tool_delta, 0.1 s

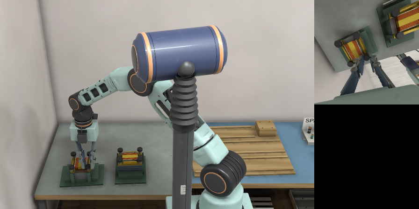R -275 1072 1335, 0 100 -1, 100 0 -6, 21. Base. Camera 1170, 0 52 85, 100 1 0

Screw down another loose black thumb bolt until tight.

R501500500500501551491 B500500500
